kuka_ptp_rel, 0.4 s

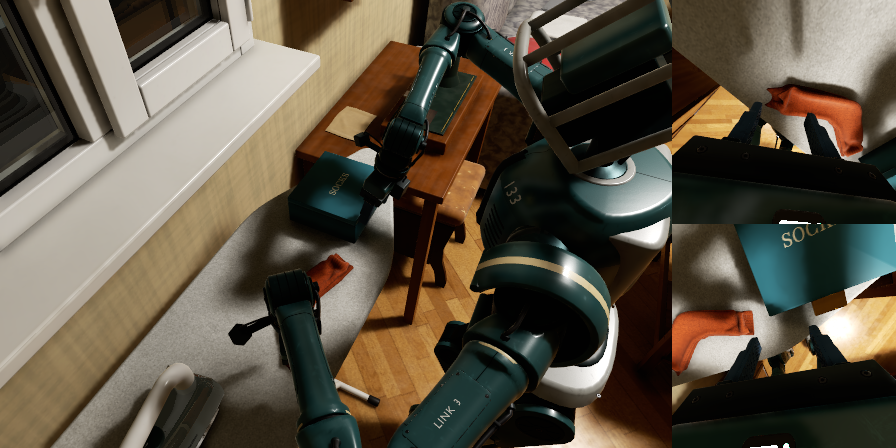R joints 106 24 -105 121 -95 77 -76, 379 -47 1001, 22 0 -97, -13 -99 -3, 68. L joints 81 76 -87 123 -94 80 -97, 378 297 964, 8 -10 -99, 58 -81 13, 60. Torso joints 427. Base. Camera 117 649 1762, 30 -60 -74, -89 -45 0

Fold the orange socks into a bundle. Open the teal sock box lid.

R: PTP_REL {A1 4.01, A2 14.14, A3 -5.74, A4 13.71, A5 -11.59, A6 -1.29, A7 -4.72}
L: PTP_REL {A1 -0.17, A2 0.32, A3 -0.04, A4 0.00, A5 0.05, A6 -0.64, A7 -0.25}
